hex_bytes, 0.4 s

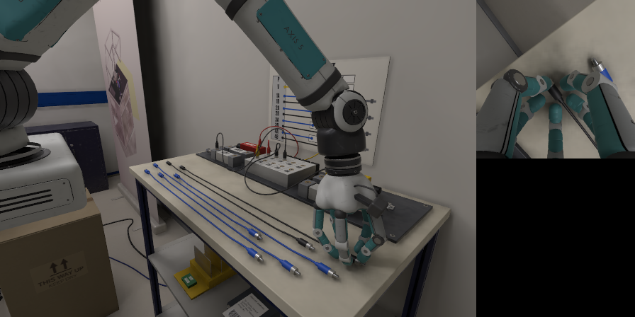R 203 304 391, 13 98 -15, -63 20 75, 29, tips 0 -22 147, 21 -6 147, 13 18 147, -13 18 147, -21 -7 147. Base. Camera 324, 0 30 95, 100 1 0

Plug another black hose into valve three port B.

7FC7C2814800800800D2680080F7FA800800800800800800800800800800800800800800800
